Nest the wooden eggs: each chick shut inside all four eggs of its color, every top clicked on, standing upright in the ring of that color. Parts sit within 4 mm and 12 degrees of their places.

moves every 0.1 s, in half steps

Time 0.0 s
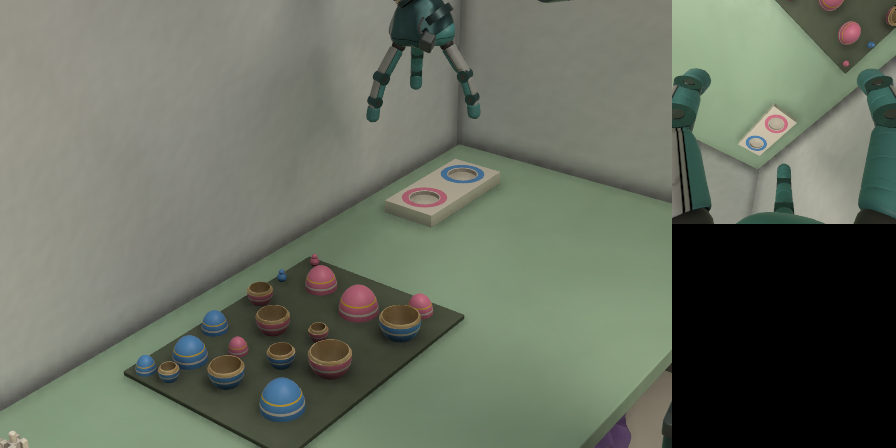C527 R524644629500600500412500548148t500416653i573542653m427542653e527575575

hold
R500504500
R500516500e500516500
R500530500e500534500
R500542500e500544500
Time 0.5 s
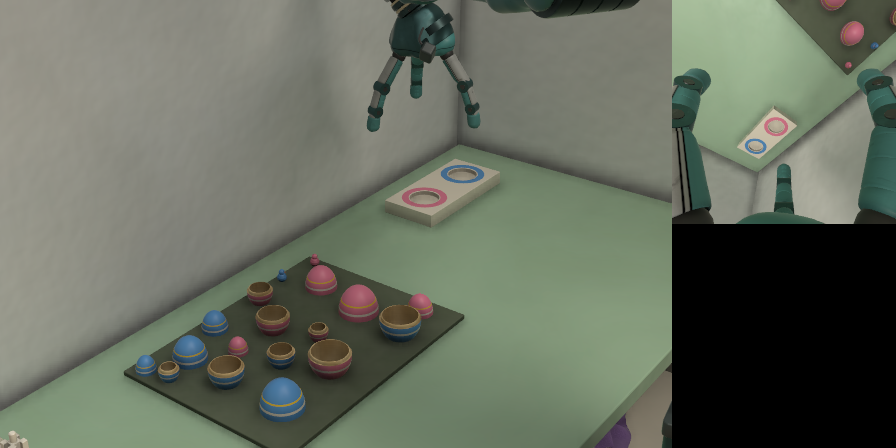C527 R524647629500600500412500548148t500416653i573542653m427542653e527578575

R500550500e500542500
R500556500e500542500
R500552500e500542500
R500546500e500544500
R498544501e500544500
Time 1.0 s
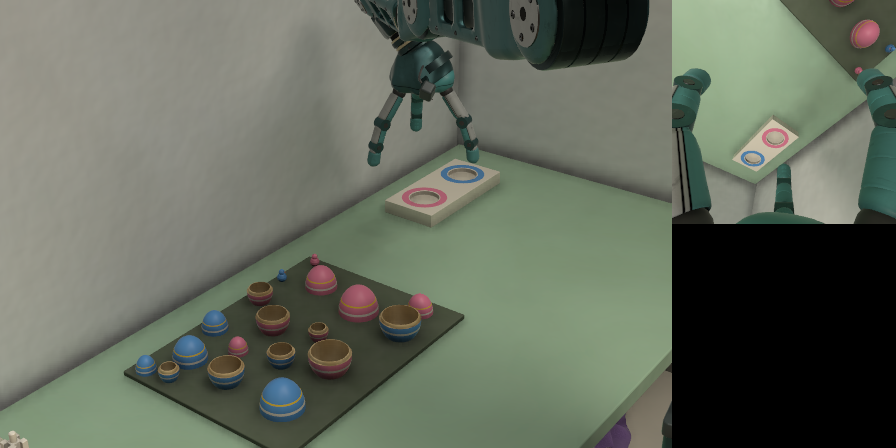C527 R524662629500600500412500548148t500416653i573542653m427542653e527590575

R498542501e500544500
R498544501e500546500
R501542502e500546500
R500536500e502548499
R500522500e502538499
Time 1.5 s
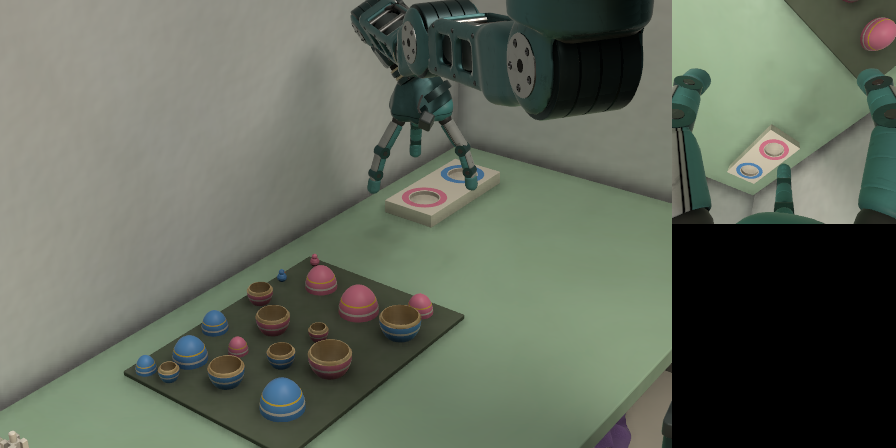C527 R524673629500600500412500548148t500416653i573542653m427542653e527602575

hold
hold
hold
hold
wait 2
R494506500500492500500
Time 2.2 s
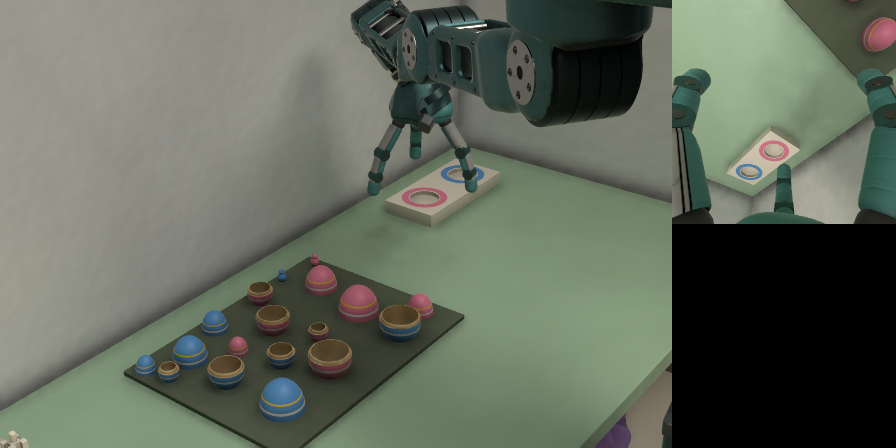C527 R524674629500600500412500548148t500416653i573542653m427542653e527605575

R482516501501478502500
R466526499501464504500
R457532496503452503500
R455534490502446499500
R463530488499448498500
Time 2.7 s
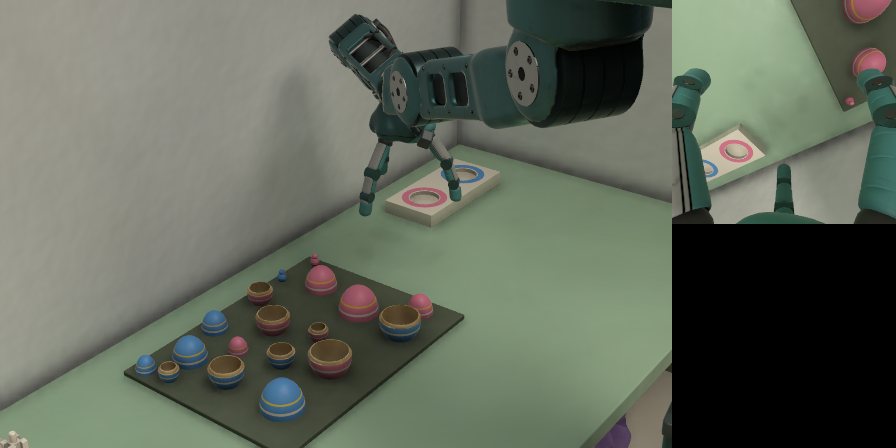C527 R517679628498600501402498520148t500416653i573542653m427542653e523618569

R474522489499460498500
R487512491501476498500
hold
R499502498500498500500
hold
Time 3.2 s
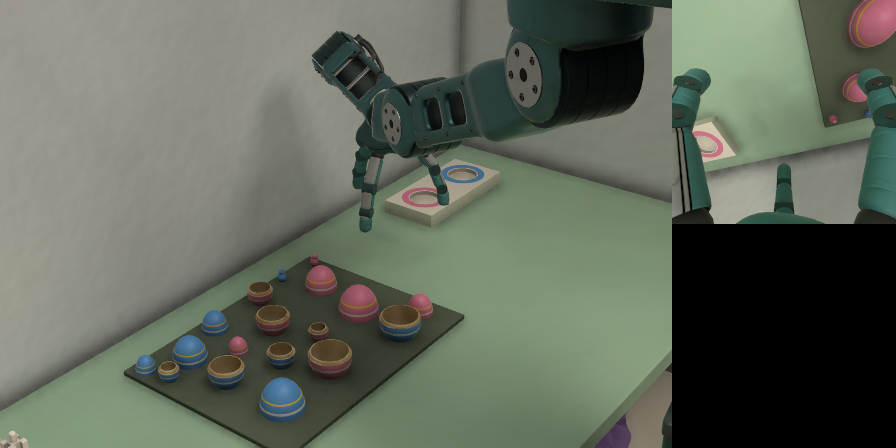C527 R512683626500600500400500494148t500416653i573542653m427542653e521624564

hold
R491500498500484500500t500503500i498499500m502499500
R482502497500468500500t500508500i493496500m507496500
R473506493500462500500t500512500i490494500m510494500
R464508492500464500500t500510500i490494500m510494500
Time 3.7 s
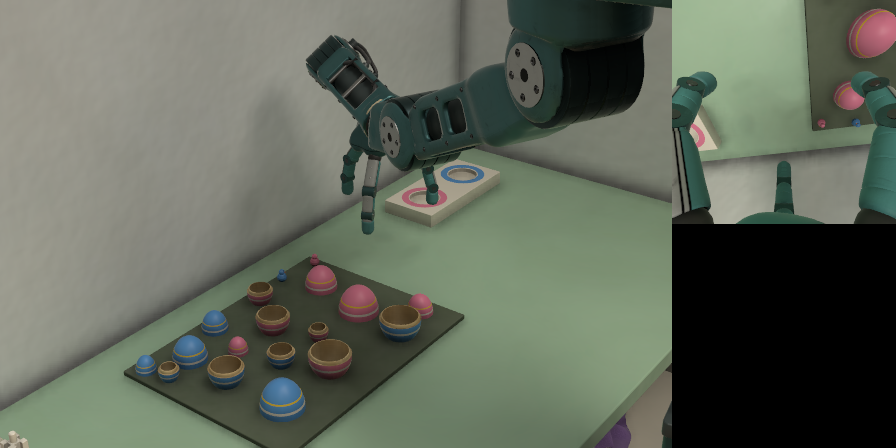C527 R510684626500600500402500479141t500421653i568539653m432539653e520628562

R455510490500464500500t500508500i491495500m509495500
R451510489500462500500t500505500i491495500m509495500
R450510487500462500500t500505500i491495500m509495500
R450510487502462499500t500506500i491495500m509495500
R450512487500462500500t500507500i491495500m509495500
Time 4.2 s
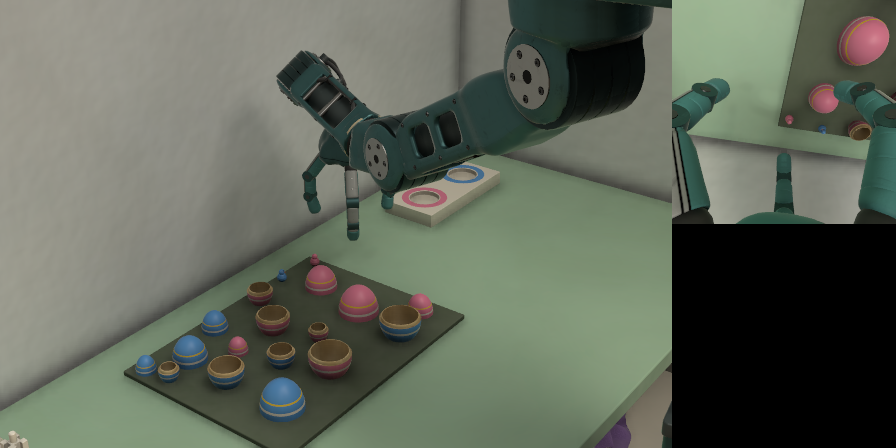C527 R496687623501600500418500443108t500434653i553530653m447530653e515633556

R449510490501462502500t500508500i490494500m510494500
R449510490501462502500t500508500i490494500m510494500
R450512487500462500500t500508500i490494500m510494500
R450512487500464500500t500508500i490494500m510494500
R450512487501464502500t500508500i489494500m511494500
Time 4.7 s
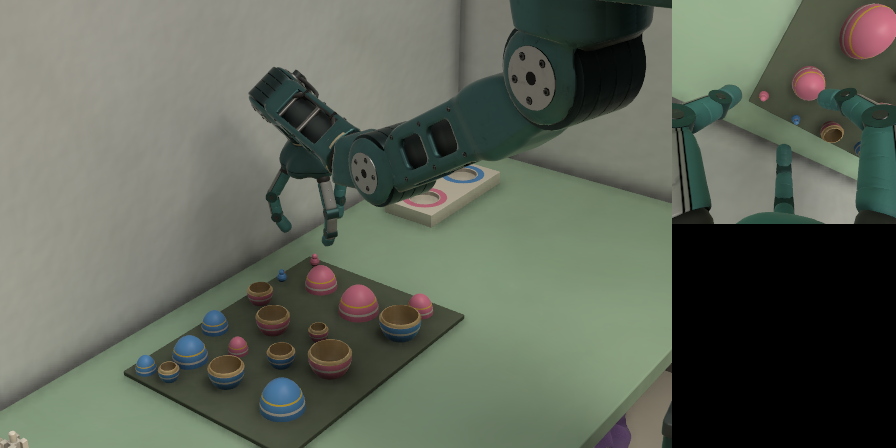C527 R484690620501600500440500420081t500445653i540523653m460523653e510634552

R451512489501462502500t500509500i489494500m511494500
R453514491500462500500t500512500i489494500m511494500
R460514491500462500500t500512500i489493500m511493500
R467514493501464502500t500513500i489493500m511493500
R480512495501464502500t500513499i494497499m506497499
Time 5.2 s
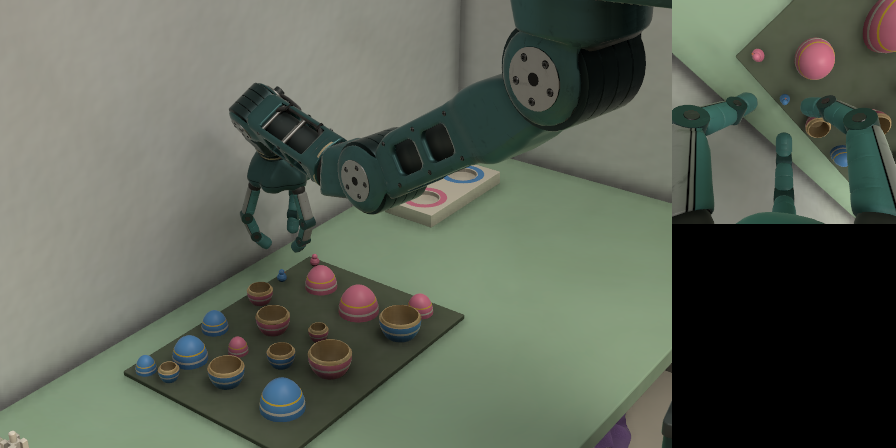C527 R471694617500600500475500403043t500463653i523513653m477513653e508635549

R489510497501464502500t500513499i494497499m506497499
R498506499500478500500t500513500
R500502500t500502499i494497498m506497498
Rt500509496i485491493m515491493
Rt500503500i500500501m500500501
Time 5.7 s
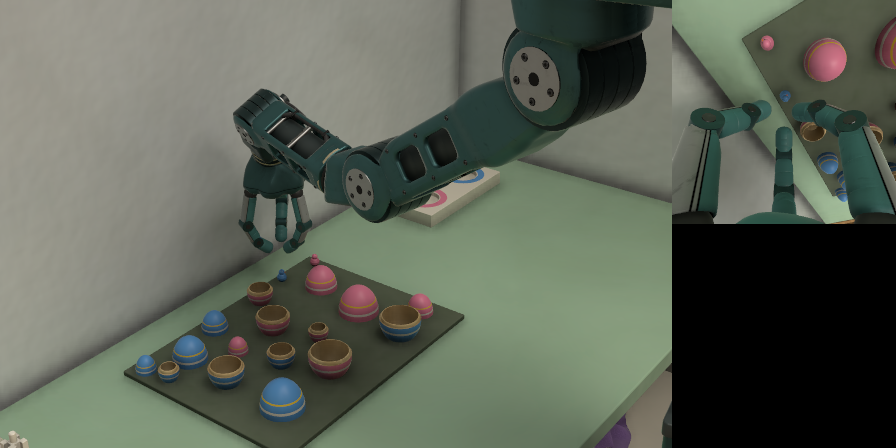C527 R469695617500600500491500400019t500477651i514508650m486508650e509637548

Rt500508498i495497497m505497497
R500502500t500497503i508504504m492504504
R502518499t500499501m495503502
R502536499501498502500t500498502
R502548499
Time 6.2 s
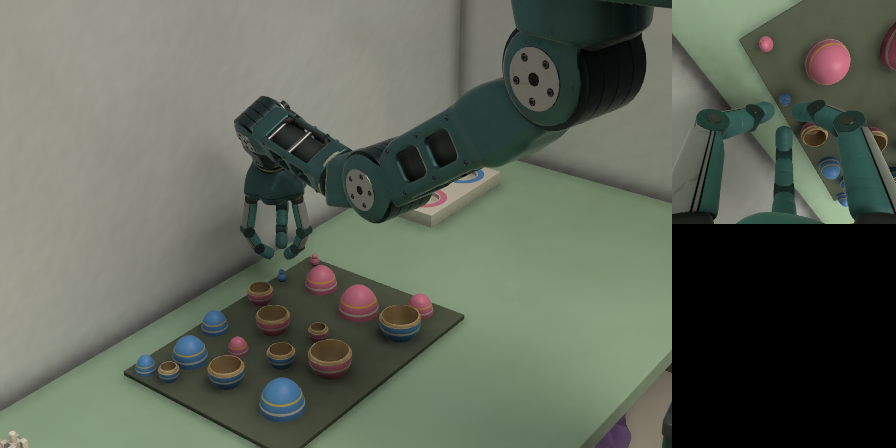C527 R469698616500600500492500400021t500480652i516509652m485509652e509638547

R501548498
R500534500
R500518500
R500506500
hold
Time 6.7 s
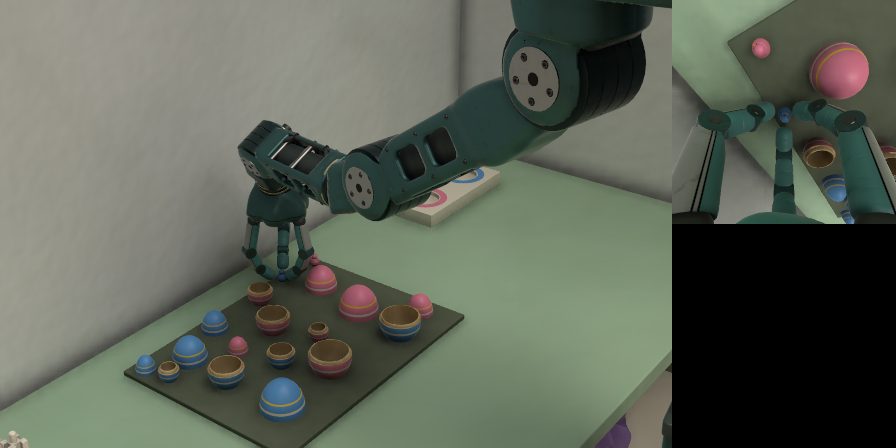C527 R470707616500600500492500400022t500480653i517510653m483510652e509637548

hold
Rt500503500i497498500m502499500
Rt500505500i495497500m504498500
Rt500505500
Rt500505500i495497500m504498500
Rt500505500i495497500m504498500
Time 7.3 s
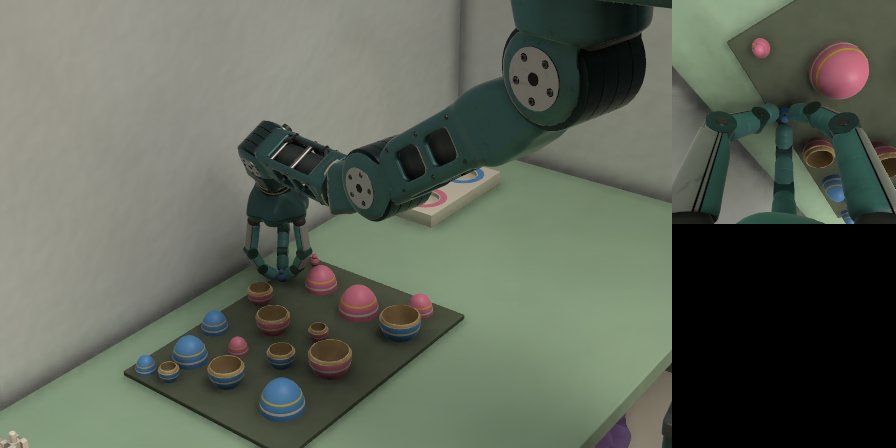C527 R470707616500600500492500400013t500485653i513507653m486508652e509637548

Rt500505500i495497500m504498500
Rt500505500i495497500m504498500
Rt500501500i498499499m501499500
Rt500504497i494497496m504497497
hold
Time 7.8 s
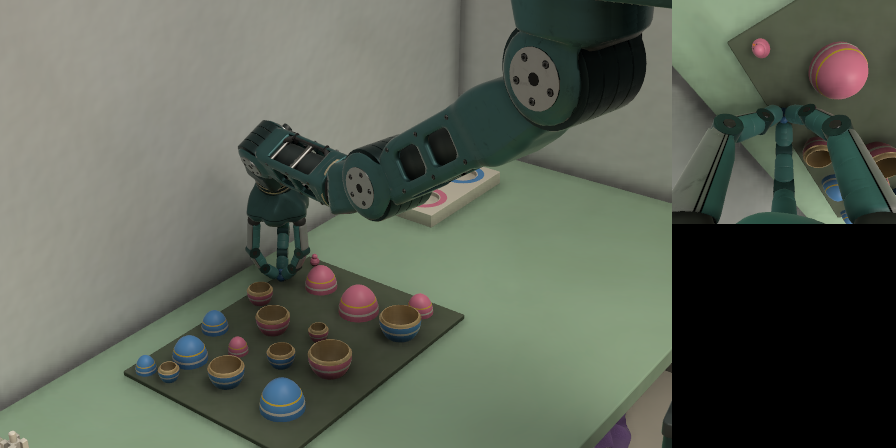C527 R470707616500600500492500400006t500489653i509505653m489506653e509637548

R500500500t500504498i495497497
R500488500
R500472500
R497450497
R494438487500498500500
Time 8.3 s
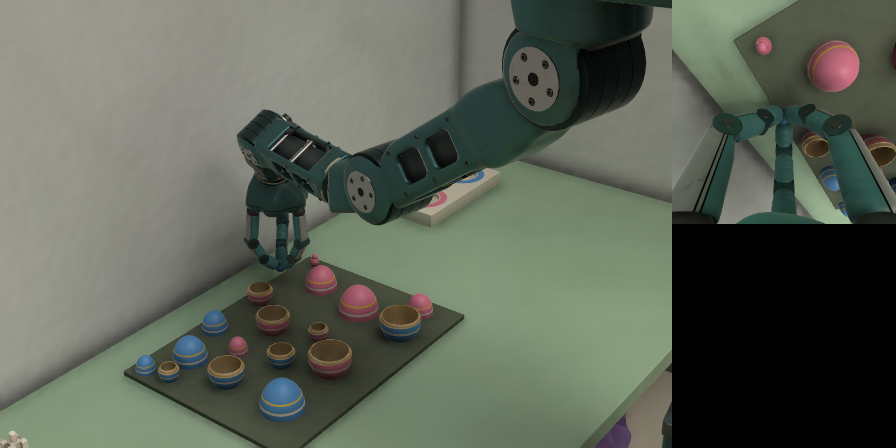C527 R469701616499600500492500400005t500490653i509505653m489506652e509638547

R478444461500496500500
R464458434499494498500
R453476418499494498500
R452492414
R451500412500496500500
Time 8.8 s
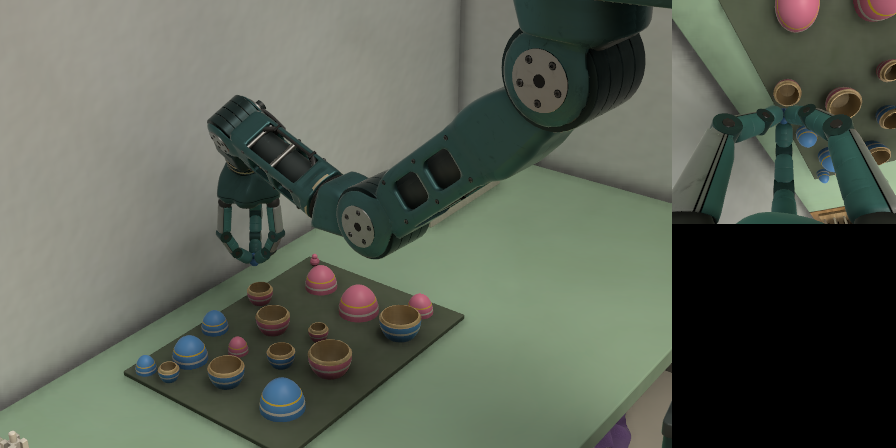C527 R460691599500600501496501400005t500490653i509505653m489506652e507645537

R452500414
R450500415498496501500
R449500413498496499500
R451500412499494498500
R451502412
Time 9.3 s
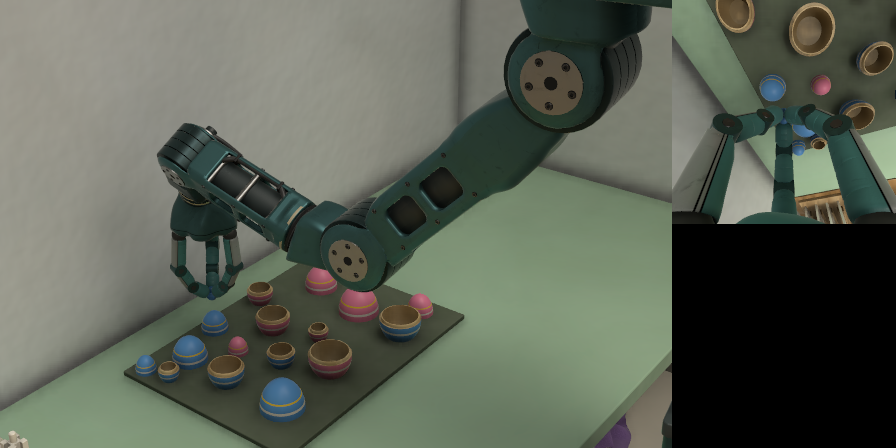C527 R448691578500600500500500400005t500490653i509505653m489506652e502648524

R451502412498496501500
R452502414498496501500
R458504427500496500500
R466506441500496500500
R478510461498496501500
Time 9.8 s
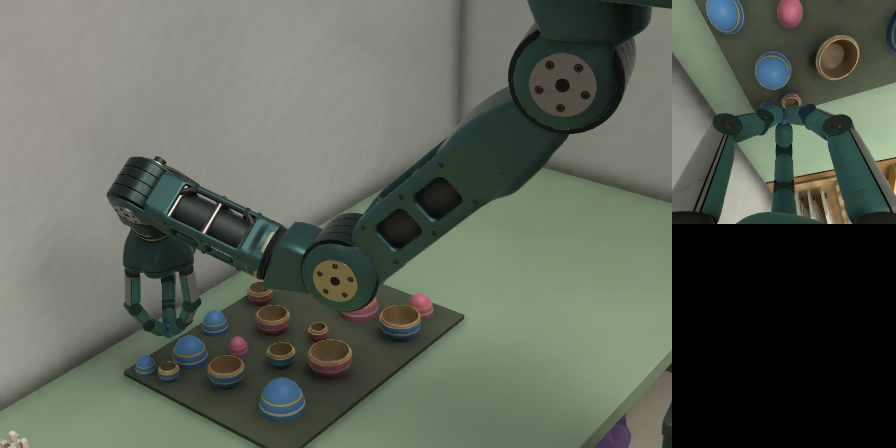C527 R435692555500600501504501400005t500490653i509505653m489506652e496647515

R487510477498496501500
R495508491
R498502499
hold
hold
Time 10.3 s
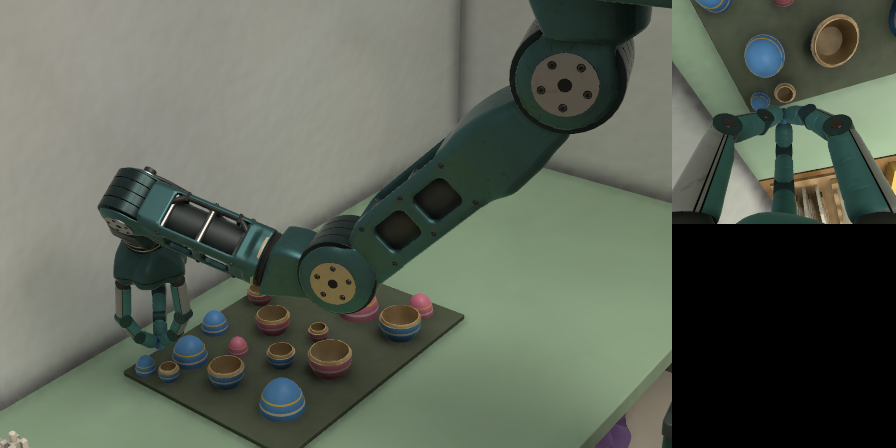C527 R433694551500600500506500400005t500490653i509505653m489506652e496647513

R507514504
R514528506
R512538505
R505540503
R501530502
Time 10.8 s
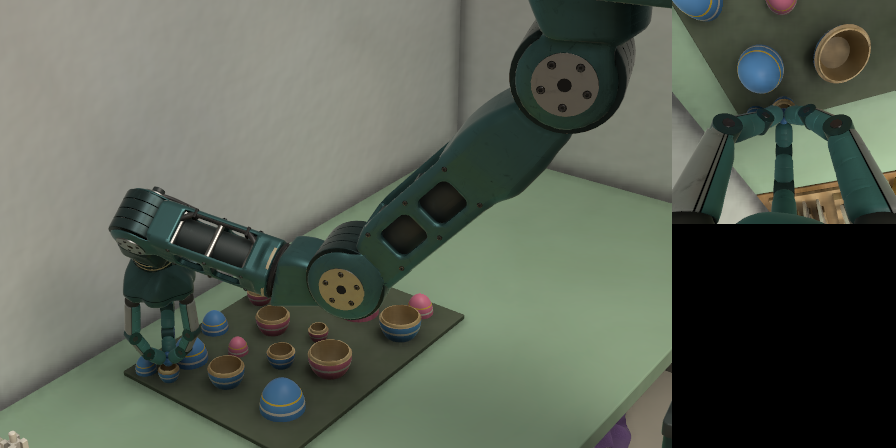C527 R435701552500600500506500400005t500490653i509505653m489506652e498649513

R500516500
hold
hold
hold
Rt500502499i498499499m502499499
Rt500500501i499500500m501500500
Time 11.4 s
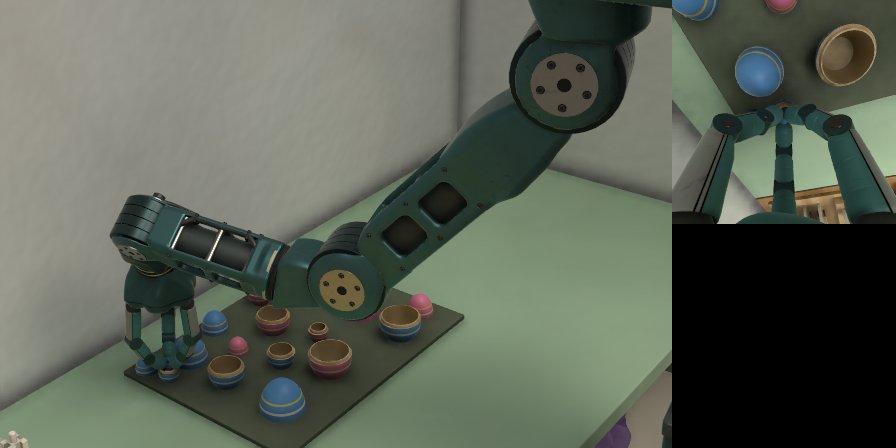C527 R435703552500600500506500400005t500490653i509505653m489506652e498649513

Rt500499500i501500500m499500500
Rt500498500i501501500m498501500
Rt500498499i502501499
Rt500497500i503502500m497502500
Rt500496500i504502500
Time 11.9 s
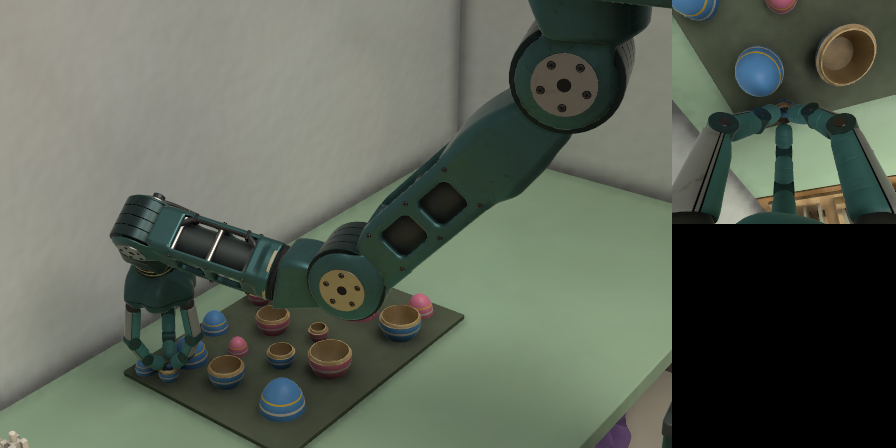C527 R435703552500600500506500400012t500486653i511507653m487508652e498649513

Rt500497500m499500500
hold
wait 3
R498492501t500495500i505503500m495503500
R498482501500498500500t500493500i506504500m494504501
R497472503501486502500m494503501
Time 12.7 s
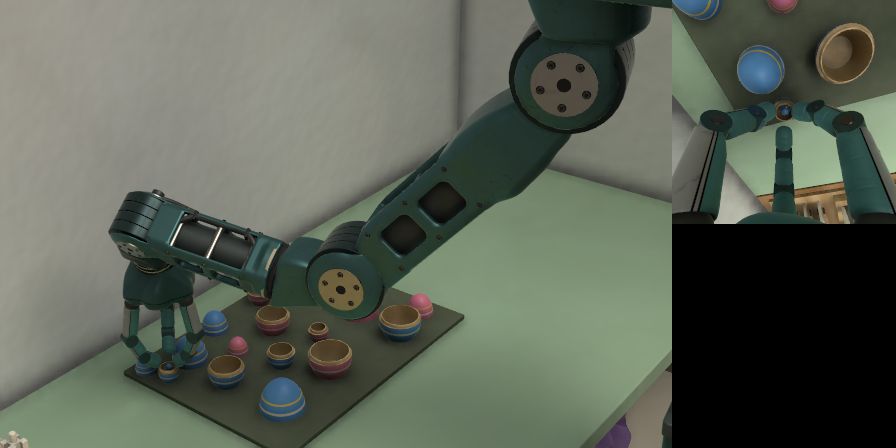C527 R435701552500600500506500400023t500480653i517510653m483510652e498649513

R491466505500472500500m497502500
R480468510500466500500
R468474518500466500500
R466488518500466500500
R469500515500464500500
